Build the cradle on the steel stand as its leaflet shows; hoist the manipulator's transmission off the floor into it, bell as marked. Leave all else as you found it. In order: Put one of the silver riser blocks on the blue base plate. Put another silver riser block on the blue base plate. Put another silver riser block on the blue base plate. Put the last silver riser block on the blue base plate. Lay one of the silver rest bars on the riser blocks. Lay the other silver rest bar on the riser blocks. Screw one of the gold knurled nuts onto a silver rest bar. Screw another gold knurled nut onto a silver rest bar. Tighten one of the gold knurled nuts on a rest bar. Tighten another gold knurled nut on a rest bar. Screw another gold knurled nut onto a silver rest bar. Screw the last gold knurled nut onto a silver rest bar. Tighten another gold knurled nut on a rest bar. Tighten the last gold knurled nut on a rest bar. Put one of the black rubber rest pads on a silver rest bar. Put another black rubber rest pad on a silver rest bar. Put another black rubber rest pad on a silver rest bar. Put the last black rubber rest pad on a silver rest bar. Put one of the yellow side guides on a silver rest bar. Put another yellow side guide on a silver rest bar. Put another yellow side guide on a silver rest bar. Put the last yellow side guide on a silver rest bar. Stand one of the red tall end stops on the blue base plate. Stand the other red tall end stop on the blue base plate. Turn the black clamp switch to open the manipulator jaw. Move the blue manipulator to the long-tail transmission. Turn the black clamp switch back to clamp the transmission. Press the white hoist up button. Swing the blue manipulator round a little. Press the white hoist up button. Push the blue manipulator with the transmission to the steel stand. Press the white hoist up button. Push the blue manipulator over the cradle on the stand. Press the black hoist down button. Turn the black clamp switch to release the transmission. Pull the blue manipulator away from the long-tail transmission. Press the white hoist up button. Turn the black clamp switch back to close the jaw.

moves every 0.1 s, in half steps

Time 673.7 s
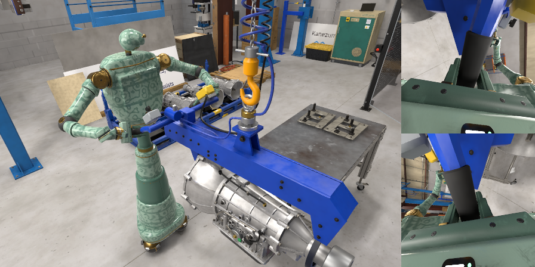C531 R416677555579527555510582444034e309665560 L486678626444528422444418510034e491654737

B507500499
B506500499
B505500500
B503500500
B502500500
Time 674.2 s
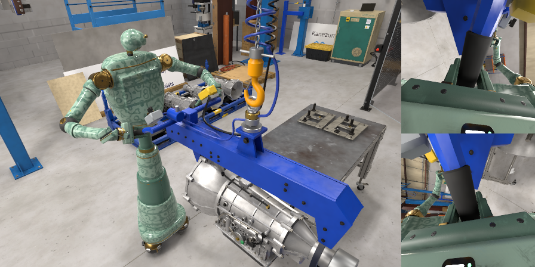C531 R418676552579527555510583445034e311664558 L488677623444528422444418510034e494654734

hold
hold
B502500500
B504500500
B505500500
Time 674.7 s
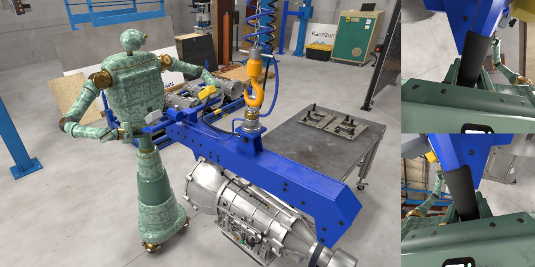C531 R418676553579527555509583445034e312664557 L488677624444528422444417510034e494654733

B507500500
B508500500
B509500500
B510500500
B510500500
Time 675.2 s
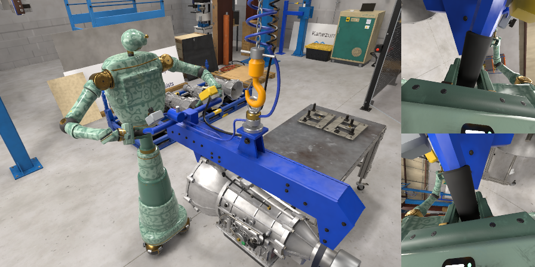C531 R420677551579527554510582444034e314665555 L490678622444528422444418511034e497654731

B510500500
B511500500
L511498491 B510500500
B509500500
B508499500
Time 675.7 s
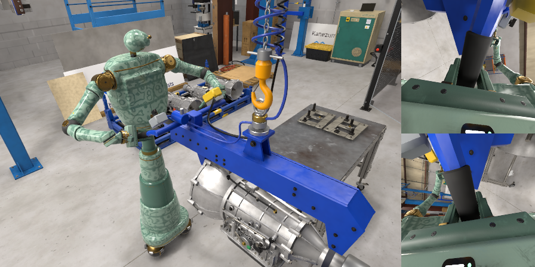C531 R425677545579527555510582444034e319665550 L495678616444528422444418511034e501654726

B507499500
B506500500
B505500500
B504500500
hold
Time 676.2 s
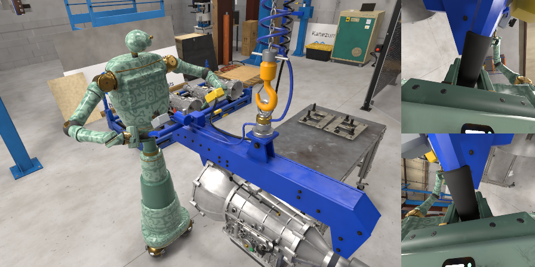C531 R428676542579528555510583445034e321664547 L498677613444528422444418510034e504654723

hold
B501500500
B502500500
B504500500
B505500500
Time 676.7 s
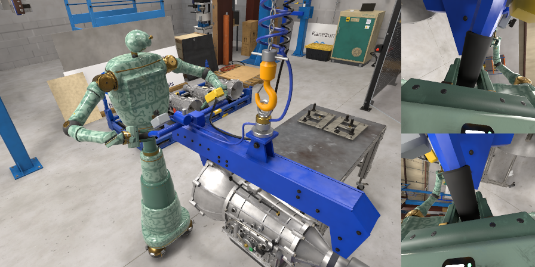C531 R428676543579528555509583445034e322664547 L498677613444528422445417510034e504654723

B506500500
B508500500
B509500500
B510500500
B510500500
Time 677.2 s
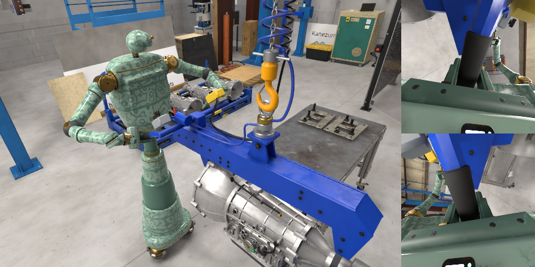C531 R430677541579527554510582444034e324665544 L500678611444528422444418511034e507654720

B510500500
B511500500
B510500500
B509500500
B508500500
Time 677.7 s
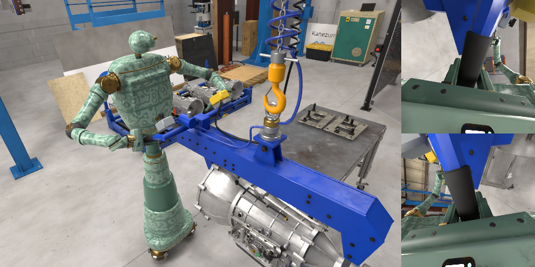C531 R435677535579527555510582444034e329665540 L505678606444528422444418511034e511654716

B508500500
B507500500
B505500500
B503500500
B502500500
